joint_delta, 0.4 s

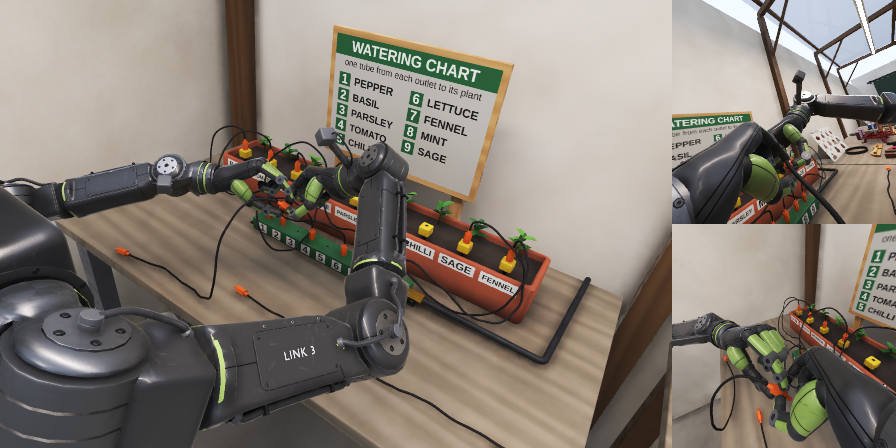R joints 63 18 -42 69 92 -80 4, 533 0 203, -49 44 -75, 68 73 -1, 5, tips 19 28 107, 19 51 108, 6 45 62, -10 43 56, -22 42 51. L joints 40 36 -45 100 115 -21 -40, 525 4 219, 21 -83 -52, -50 36 -78, 11, tips 15 -28 124, 16 -65 125, 6 -43 74, -10 -40 66, -21 -39 60. Torso joints 414. Base. Camera -23 -470 664, 70 45 -56, 58 -81 8

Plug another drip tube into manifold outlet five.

R500500500500500500500495t497502498i502491493r500499500l500500500 L499500500501499500499499t500499500i500500500m500500501r500500500l500499500 B500500500
